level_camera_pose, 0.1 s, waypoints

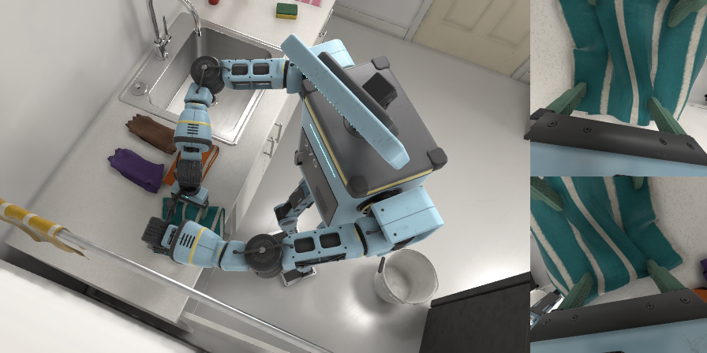R -165 1245 460, -8 97 -21, -92 0 39, 96. L -209 1246 340, 5 99 13, 92 0 -39, 109. Base. Camera 2173, 7 90 43, 100 -7 0
R459811365492597479408500539096 L448812335505599513592500461109 B500500500

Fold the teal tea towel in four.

R458811365491597479408500539096 L448812335505599512592500461110
